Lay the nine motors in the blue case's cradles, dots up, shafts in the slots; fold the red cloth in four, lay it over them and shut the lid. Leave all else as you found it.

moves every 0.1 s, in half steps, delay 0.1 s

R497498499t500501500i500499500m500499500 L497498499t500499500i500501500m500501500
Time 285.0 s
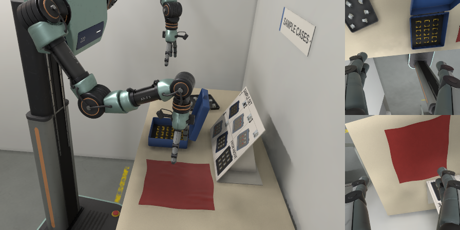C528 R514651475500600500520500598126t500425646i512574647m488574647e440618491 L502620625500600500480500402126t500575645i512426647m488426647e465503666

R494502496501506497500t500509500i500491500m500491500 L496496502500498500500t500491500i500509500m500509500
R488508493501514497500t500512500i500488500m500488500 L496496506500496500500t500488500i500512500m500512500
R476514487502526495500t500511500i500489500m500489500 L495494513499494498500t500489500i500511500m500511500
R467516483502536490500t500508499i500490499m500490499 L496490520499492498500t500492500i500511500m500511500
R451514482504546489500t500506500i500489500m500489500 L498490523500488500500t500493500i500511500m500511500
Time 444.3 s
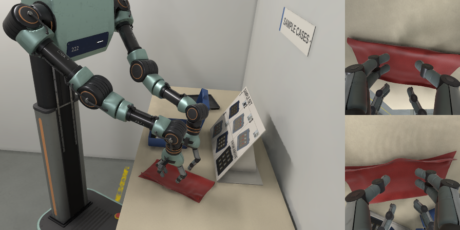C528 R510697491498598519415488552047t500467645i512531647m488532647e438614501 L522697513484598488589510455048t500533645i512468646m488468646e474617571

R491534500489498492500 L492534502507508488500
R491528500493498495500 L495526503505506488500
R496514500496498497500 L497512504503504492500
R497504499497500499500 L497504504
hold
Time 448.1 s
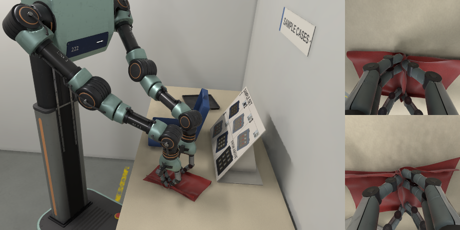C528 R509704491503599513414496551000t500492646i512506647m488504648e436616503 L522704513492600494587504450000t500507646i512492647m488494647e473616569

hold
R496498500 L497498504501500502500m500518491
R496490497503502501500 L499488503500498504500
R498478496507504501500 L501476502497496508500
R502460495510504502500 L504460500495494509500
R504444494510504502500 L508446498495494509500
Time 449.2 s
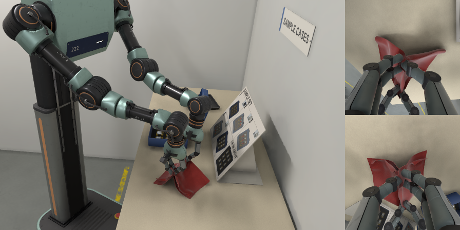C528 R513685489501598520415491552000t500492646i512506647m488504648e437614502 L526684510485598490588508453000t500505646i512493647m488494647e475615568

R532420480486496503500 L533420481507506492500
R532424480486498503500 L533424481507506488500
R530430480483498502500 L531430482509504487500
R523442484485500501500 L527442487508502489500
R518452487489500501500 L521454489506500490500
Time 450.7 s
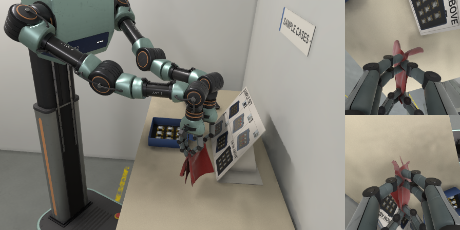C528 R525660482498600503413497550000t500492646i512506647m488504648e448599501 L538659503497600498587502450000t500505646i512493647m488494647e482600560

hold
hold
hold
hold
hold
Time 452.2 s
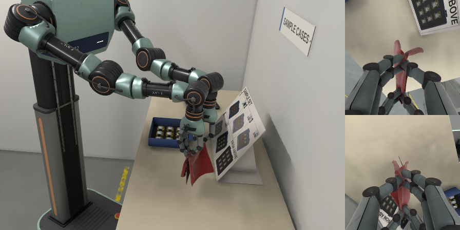C528 R525660482498600503413497550000t500492646i512506647m488504648e448599501 L538659503497600498587502450000t500505646i512493647m488494647e482600560

hold
hold
B497500503
B488498515
B473495532
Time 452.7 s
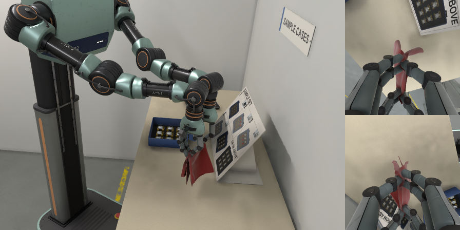C528 R525660482498600503413497550000t500492646i512506647m488504648e448599501 L538659503497600498587502450000t500505646i512493647m488494647e482600560

R490492503 B458493549
B450491558
B449491560
B454492554
B464494543
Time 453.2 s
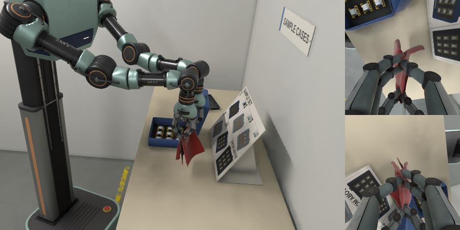C528 R517659513498600503406497534000t500492646i512506647m488504648e439600518 L526658536497600497594502466000t500505646i512493647m488494647e462601582

B481496524
B493499513
B493502519
B486505536
B478507552
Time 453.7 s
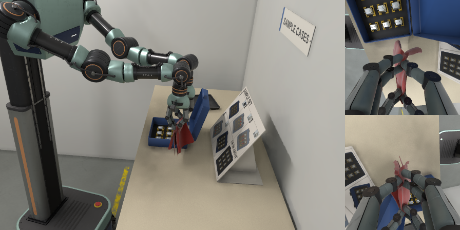C528 R514660529497600503403497524000t500492646i512506647m488504648e435598527 L520660553497600497597502475000t500505646i512493647m488494647e451599594

B474508560
B472508562
B476506553
Rt500523487 B483505540
B492502521
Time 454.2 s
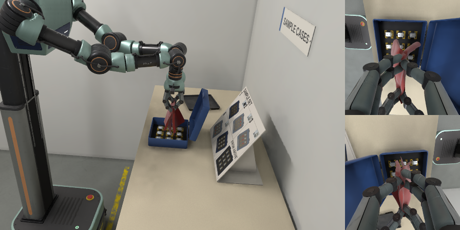C528 R507659570498600502400498504000t500492646i512506647m488504648e432599549 L509658594498600496600501496000t500505646i512493647m488494647e434600617

hold
hold
hold
hold
hold
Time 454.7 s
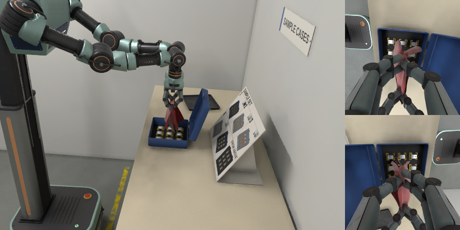C528 R508660574497600502400497501000t500492646i512506647m488504648e431599552 L508660599498600497600502499000t500505646i512493647m488495647e431600621

hold
hold
hold
hold
hold
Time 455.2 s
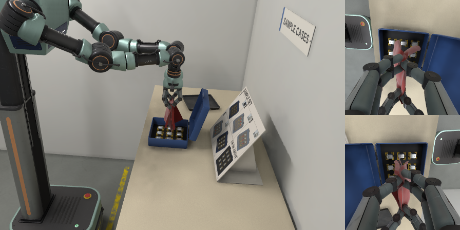C528 R507659574497600502400497501000t500492646i512506647m488504648e431599553 L508659599498600497600502499000t500505646i512493647m488495647e431600621

R496496500 L494496501
hold
hold
hold
R496498497
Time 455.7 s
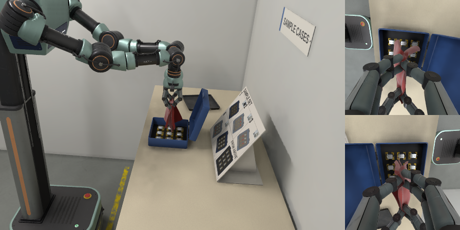C528 R507659575497600502400497501000t500492646i512506647m488504648e431599553 L507659599498600497600502499000t500505646i512493647m488495647e431600621

hold
hold
hold
L496498502
hold
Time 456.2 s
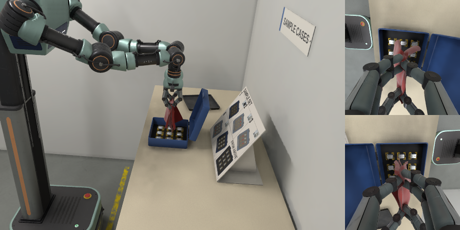C528 R507659575497600502400497501000t500492646i512506647m488504648e431599553 L507659599498600497600502499000t500505646i512493647m488495647e431600621

hold
hold
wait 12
R509500496502502495500 L509500500499502494500
R523502493501502488500 L525504497498502487500
R536506491500504482500 L536508496499504480500
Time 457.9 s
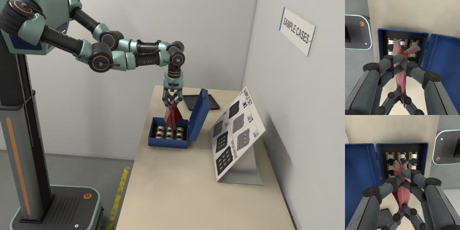C528 R508660574499600502400498501000t500492646i512506646m488504648e431599552 L509659599500600496600500499000t500505646i512493647m488494647e431600621

R543512492499504476500 L544510494498504474500
R543518492499502471500 L544518494497504470500
R539524494501502470500 L543526497496502469500
R531534496504500471500 L533536499497500470500
R523544497504498476500 L522542500497500475500
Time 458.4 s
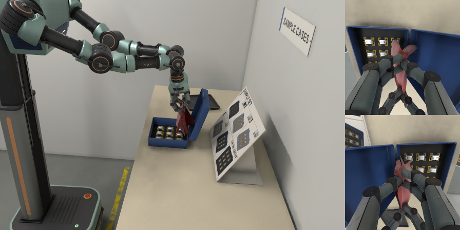C528 R520664573519598502402519503000t500492646i512505646m488504648e431600551 L521664597521598494598479496000t500505646i512493647m488494647e431600621

R503550496505498487500 L503548501497500486500
R484548499 L483550502496498496500
R469546500505500502500 L469544504495498503500
R460542500506500508500 L460542504495498509500
R455538500505500511500 L455538504495496513500
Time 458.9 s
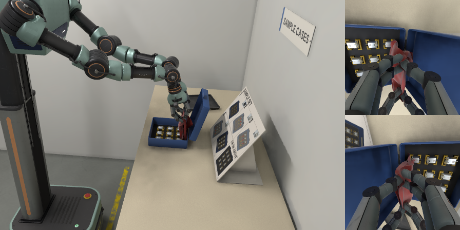C528 R520676573528596506404528503000t500492646i512505646m488504648e427606550 L521676597530595491595469498000t500505646i512493647m488494647e427607622

R455532500506500513500 L455534504494496514500
R451534500507498514500 L453534505492496515500
R453532499509500513500 L453532503492494515500
R451530500509502513500 L451530504489494514500
R451530500510502515500 L449530505487494515500
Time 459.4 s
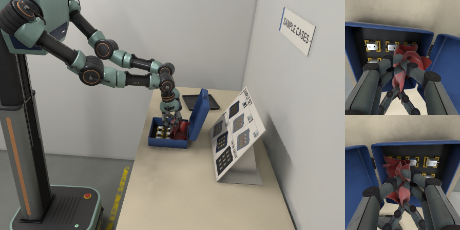C528 R509686573517598512402517504000t500492646i512505646m488504648e422613549 L510686598519597486598482503000t500505646i512493647m488494647e423612624

R451528500512504514500 L451528504487492513500
R454526498512506514500 L455524504486492512500
R462520499511504513500 L462518503485494510500
R475508499508502507500 L475510503487494506500
L486504503
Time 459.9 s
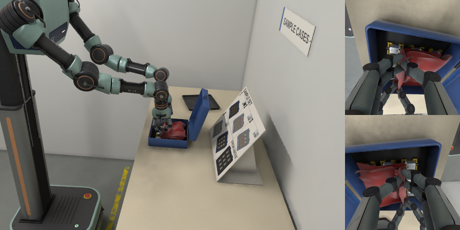C528 R497694574506598521400504509000t500492646i512505646m488504648e418618547 L498694598509596475599493511000t500505646i512493647m488494647e416620627

R495500498
hold
hold
hold
hold
hold
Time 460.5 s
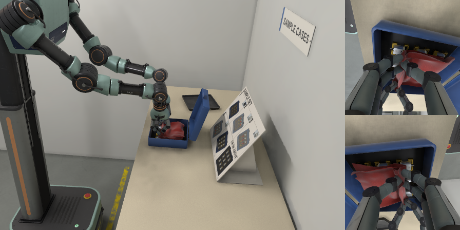C528 R496695574504597523400502509000t500492646i512505646m488504648e417619546 L497695598508596472599495513000t500505646i512493647m488494647e415621628

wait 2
Rt500520489i500487493m500484491 Lt500481489i500516492m500514493
Rt500507495i500497497m500496496 Lt500494495i500505496m500503497
Rt500494498i500508499m500509498 Lt500508499i500494499m500492499
Rt500490499i500510500m500512499 Lt500512500i500491500m500489500
Rt500489500i500511501m500513500 Lt500514501i500490501m500489501
Rt500493501i500507501m500508501 Lt500508501i500494501m500494501
R498496501t500498501i500502501m500503501 Lt500502500i500498500m500498500
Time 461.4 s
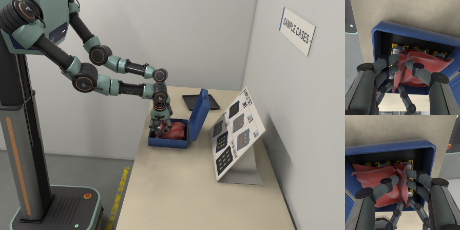C528 R496695573504597523400502509016t500483645i512516646m488516646e417619546 L497695598508596472599495513016t500517646i512484647m488484647e415621628

hold
R496498502496500502500m500499500 L497498499505504502500
R495498503492496506500 L495498498512508505500
R487500502486494512500 L487500497520514513500
R479502504481492516500 L479502497527520518500
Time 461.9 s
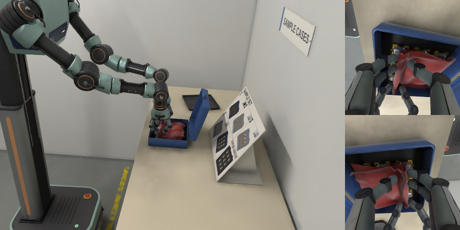C528 R495695574501598519400500507018t500482646i512517647m488517647e418617547 L496695598505597477600497509017t500518646i512483647m488483647e417619627

R477492503486494516500 L477492498522518518500
R482474500497498513500 L483476502509506513500
R487462497504500509500 L488462504498498510500
R492458493504500504500 L494458505
R497458490505500502500 L498458510497498504500
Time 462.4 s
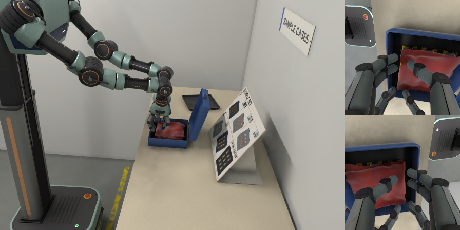C528 R492690574489599513401489505017t500482646i512517647m488517647e422613549 L492690599490599488600510501017t500518645i512483647m488483647e423613624

R501458488504500500500 L503458510
R500468487 L504464513501488502500
R496482487501502502500 L502474517504472504500
R491488482501504502500 L497480526509456505500
R488488479499504503500 L498478532511444504500
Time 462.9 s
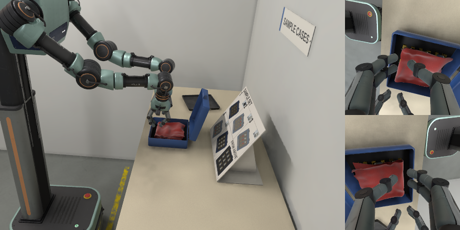C528 R492683570489598516401488505017t500482646i512517647m488517647e420615547 L494682602490599488598512515017t500518645i512483647m488483647e422614625

R485488474496504502500 L499474538513434505500
R485488470496504502500 L501470542515426504500
R485488470496506502500 L502470544514420502500
R485488470 L502470544513418500500
R484486468496504500500 L501468547513418498500
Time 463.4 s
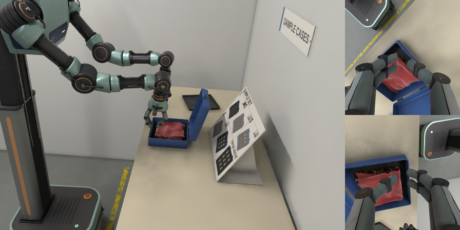C528 R488680563488598514401486510017t500482646i512517647m488517647e416619545 L494675613493600494568509572017t500518645i512483647m488483647e419617627

R482486469496506500500 L500468545512416496500
R484486468495506498500 L500468545509416496500
R484488468495504498500 L501468547506416495500
R485488470495504498500 L500470545505418493500
R485488470496506500500 L502470544505416491500
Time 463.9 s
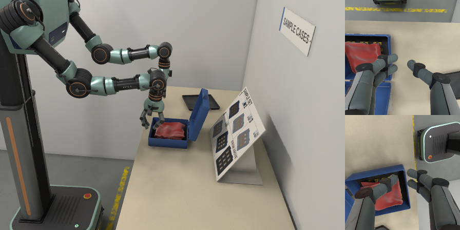C528 R485677555490599511402488515017t500482646i512517647m488517647e412624542 L495667625499600499500501600017t500518645i512483647m488483647e417620631

R484486468495506498500 L503470546502416490500
R482486469495504498500 L500470545499418489500
R484486468494504496500 L499468547496416488500
R484488468494506496500 L500468545493418486500
R485488470493506495500 L502470544492420484500
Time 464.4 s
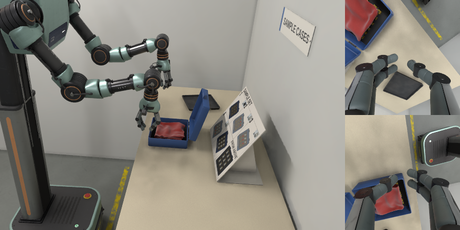C528 R481674546492600506402491520017t500482646i512517647m488517647e407627539 L496660637509600502431504572017t500518645i512483647m488483647e415623637

R482488469493506495500 L500470545490418485500
R484486472495504494500 L499472543488422486500
R484488472495504494500 L500472540487428487500
R488490477495504494500 L500478531488442488500
R491492482 L499482525488452490500
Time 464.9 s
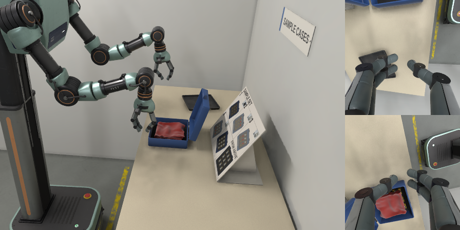C528 R478671538498600501403498525017t500482646i512517647m488517647e402631537 L497652648521598502403520511017t500518645i512483647m488483647e412626646

R495494489496502497500 L500488518492468493500
hold
R497498499500500500500
hold
hold
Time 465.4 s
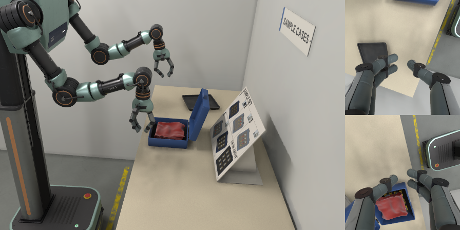C528 R477670536500600500403500526017t500482646i512517647m488517647e400632536 L497651651524597502403524491017t500518645i512483647m488483647e411627650

hold
hold
R499500498
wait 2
R498498501
B501496498
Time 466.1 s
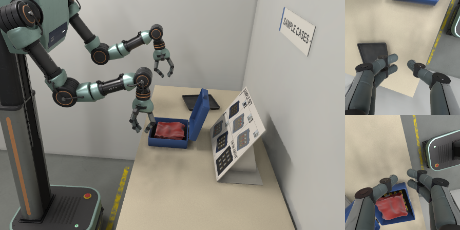C528 R477671536499600500403499526017t500482646i512517647m488517647e400632536 L497651651524597502403524491017t500518645i512483647m488483647e411627650

B505486494
B509471489
B513458483
B516449479
B519443476
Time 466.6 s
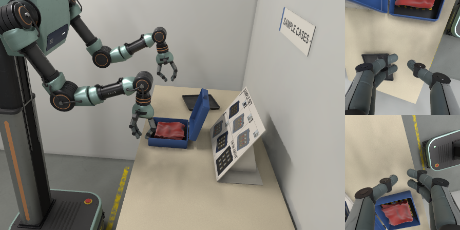C528 R479670519499600499405500530017t500482646i512517647m488517647e402632524 L504651633524597500403524495017t500518645i512483647m488483647e416626637

B519442476
B517446478
B514452481
B511463484
B508475489
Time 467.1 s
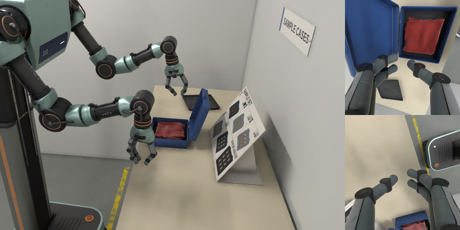C528 R482671479499600500407499537017t500482646i512517647m488517647e405632491 L515651590524597500403524503017t500518645i512483647m488483647e428627603

hold
hold
hold
hold
hold
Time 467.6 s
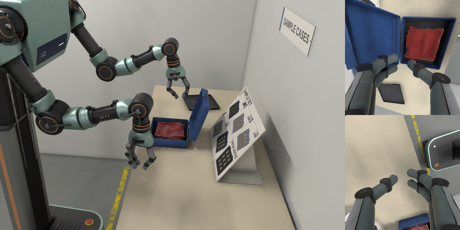C528 R481670475499600499408500538017t500482646i512517647m488517647e405632484 L517651586524597499403524504017t500518645i512483647m488483647e430627595

hold
hold
hold
hold
hold
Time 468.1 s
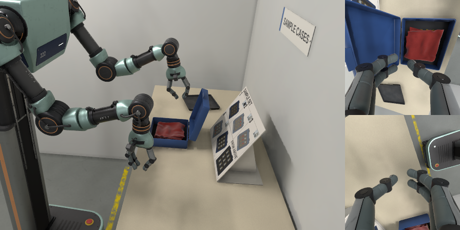C528 R482671473499600500408499538017t500482646i512517647m488517647e405632483 L517651585524597499403524504017t500518645i512483647m488483647e430627595

hold
L514486497t500508500i500492500m500492500
L532472497t500517500i500483500m500483500
L551464499
L565462501m500490500
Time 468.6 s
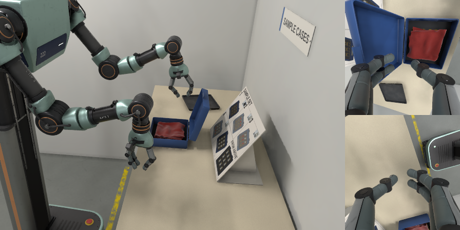C528 R481671474499600500408500538017t500482646i512517647m488517647e405632483 L521647585524597499403524504038t500528646i512473647m488473647e434624595

L578472499
L584482498
L574492497
L563496496
L547498495
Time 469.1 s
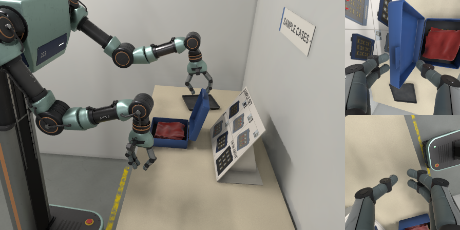C528 R482671474499600500408500538017t500482646i512517647m488517647e405632483 L542643585523597499403523504051t500535646i512467647m488467647e450608593

L530496497
L513496498
hold
hold
hold
